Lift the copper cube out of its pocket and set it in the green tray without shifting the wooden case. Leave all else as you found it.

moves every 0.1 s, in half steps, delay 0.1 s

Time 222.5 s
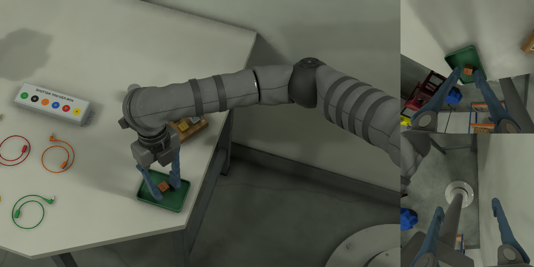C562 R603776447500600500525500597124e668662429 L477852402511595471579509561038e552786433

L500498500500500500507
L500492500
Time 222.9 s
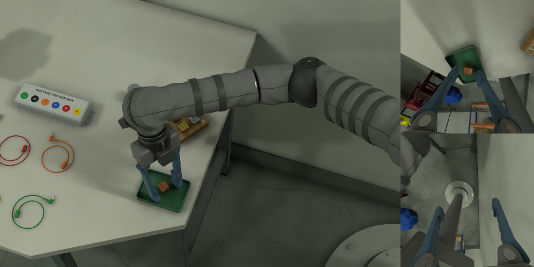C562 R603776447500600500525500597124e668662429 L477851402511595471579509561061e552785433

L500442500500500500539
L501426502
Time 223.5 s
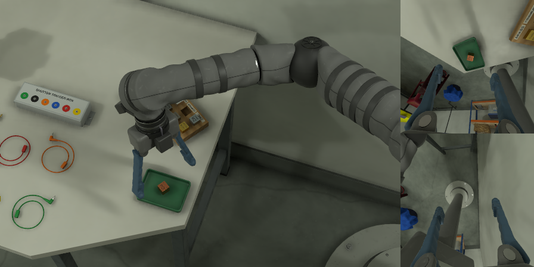C562 R603776447500600500525500597124e668662429 L477833402511595472579509561124e551774438

hold
hold
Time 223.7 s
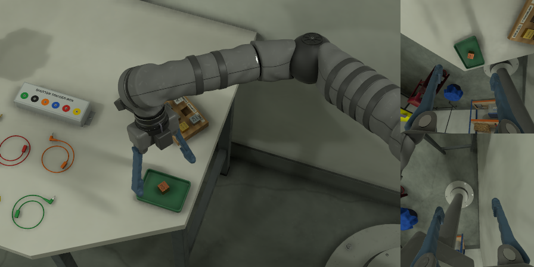C562 R603776447500600500525500597124e668662429 L477832402511595472579509560124e551772439

hold
hold
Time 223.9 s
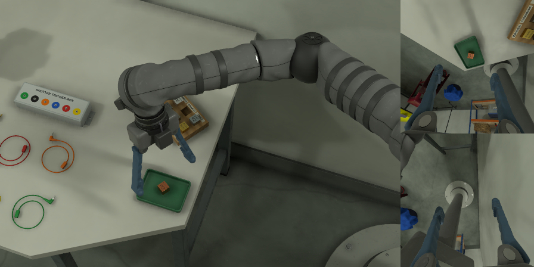C562 R603776447500600500525500597124e668662429 L477832402511595472579509560124e551772439

hold
hold
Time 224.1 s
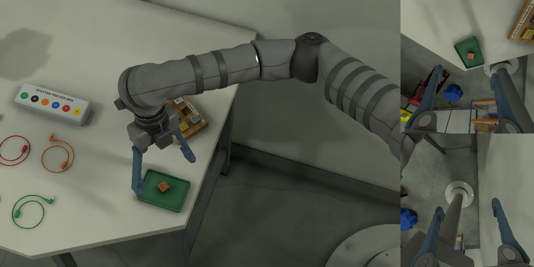C562 R603776447500600500525500597124e668662429 L477832402511595472579509560124e551772439

hold
hold
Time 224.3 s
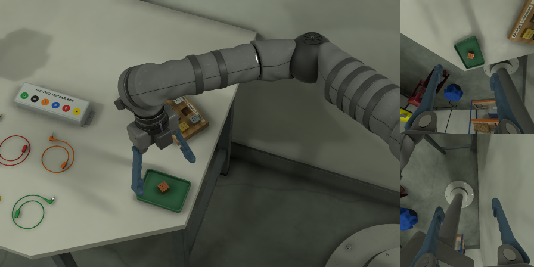C562 R603776447500600500525500597124e668662429 L477832402511595472579509560124e551772439

hold
hold
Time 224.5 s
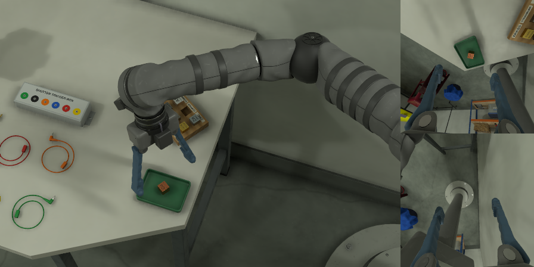C562 R603776447500600500525500597124e668662429 L477832402511595472579509560124e551772439

done
